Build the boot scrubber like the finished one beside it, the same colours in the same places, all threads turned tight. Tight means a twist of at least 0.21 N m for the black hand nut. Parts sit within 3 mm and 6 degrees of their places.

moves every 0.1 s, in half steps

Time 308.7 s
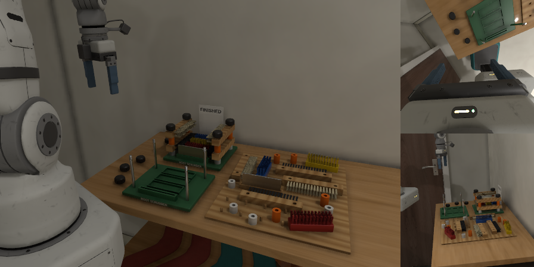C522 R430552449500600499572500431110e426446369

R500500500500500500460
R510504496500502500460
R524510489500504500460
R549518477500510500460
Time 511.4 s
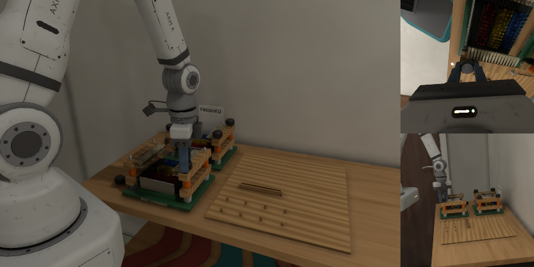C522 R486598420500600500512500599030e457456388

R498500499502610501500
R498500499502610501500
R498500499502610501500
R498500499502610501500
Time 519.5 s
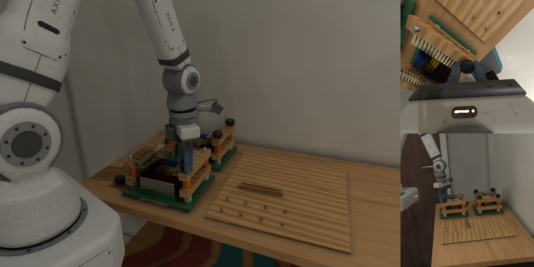C522 R487598420500600500524500403030e457457388

R496498498502610501500
R496498498502610501500
R496498500502610501500
R497498501502608501500
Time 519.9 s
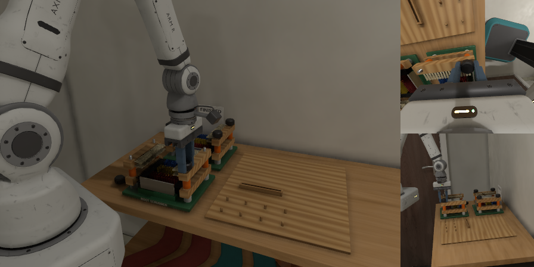C522 R487598419500600499445499416030e457457389

R497498501502608501500
R497498501502610501500
R497498501503610499500
R497498501503610499500
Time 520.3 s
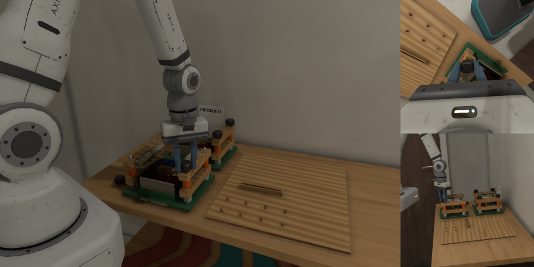C522 R486599419500600499401500483030e458457389

R497498501503610499500
R497498501502602501510
R497498501500562500500
R500498500500512500500
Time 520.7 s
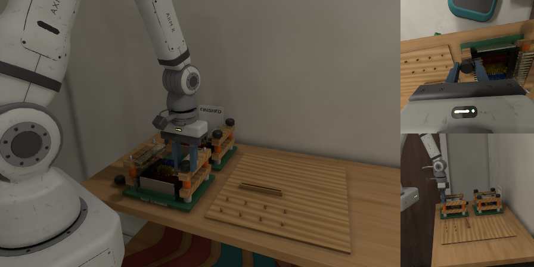C522 R486598420500600500412500548040e457457388

R500498500501456498500
R500498500500414500500
R498500499500394500500
R500500500500392500500
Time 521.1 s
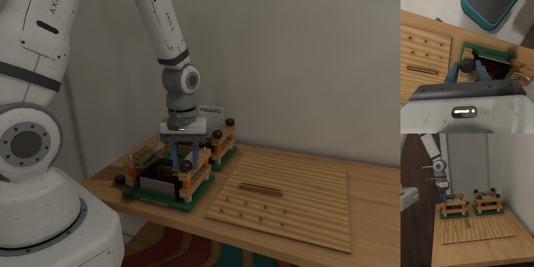C522 R486598420500600500400500498040e457456388

R500500500500392500500
R500500500500390500500
R500500500500390500500
R500500500500392500500
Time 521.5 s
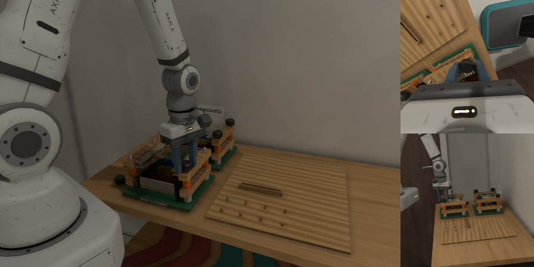C522 R486598420500600500426500432040e457456388

R500500500500392500500
R500500500500390500500
R500498500499390497500
R501498498499392497500
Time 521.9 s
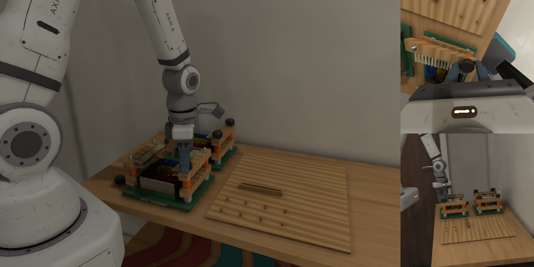C522 R486598420500600500509500400040e457456388

R500500500500392500500
R500500500500390500500
R500500500500390500500
R500500500498392499500
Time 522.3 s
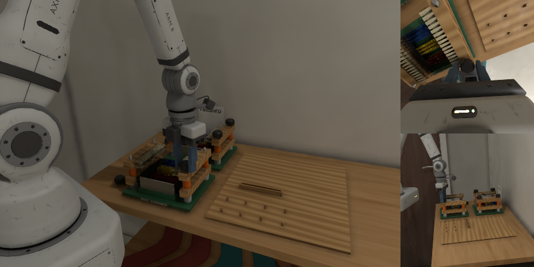C522 R486598420500600500579500439040e457456388

R500500500498392499500
R500500500500390500500
R500498500500392500500
R500498500500392500500
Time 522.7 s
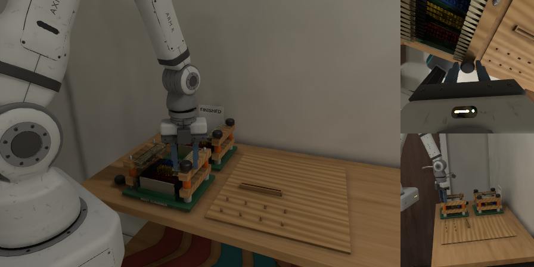C522 R486598420500600500600500506040e457456388

R500500500501390498500
R500500500501390498500
R501500498498392499500
R500500500498392499500
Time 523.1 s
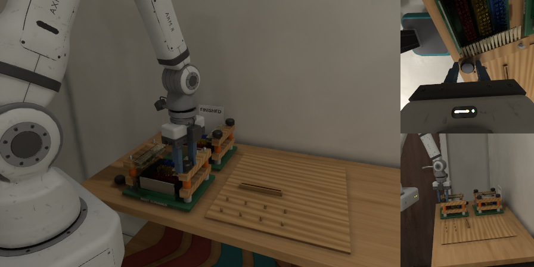C522 R486598419500600500556500583040e457456388

R500500500500392500500
R498500499500390500500
R498500499500390500500
R500500500500398500460
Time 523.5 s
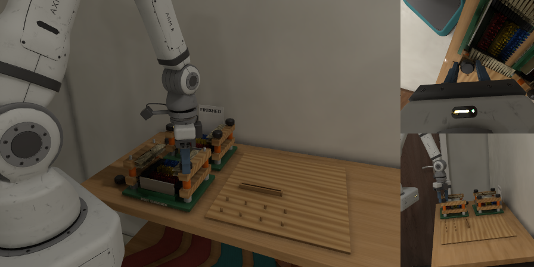C522 R486598420500600500477500597040e457457388

R500498500500436500500
R500498500501476498500
R500500500
R500500500500500500500
